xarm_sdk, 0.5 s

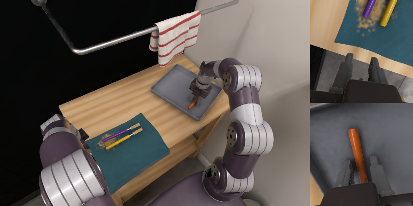R 419 -428 21, 0 0 -100, 97 25 0, 31. L 458 155 66, 4 -17 -98, -99 -16 -1, 30. Base. Camera 92 150 785, 45 -40 -80, -58 -81 8
right.set_servo_cartesian([418.8, -428.0, 21.1, 179.9, 0.1, 104.6])
right.set_gripper_position(285)
left.set_servo_cartesian([458.2, 155.2, 65.5, -179.4, -10.3, -80.9])
left.set_gripper_position(268)
base.move(0.0, 0.0, 0.0)

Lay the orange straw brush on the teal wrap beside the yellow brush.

right.set_servo_cartesian([418.9, -428.2, 20.9, 180.0, 0.0, 104.6])
right.set_gripper_position(87)
left.set_servo_cartesian([458.3, 155.1, 65.5, -179.4, -10.3, -80.9])
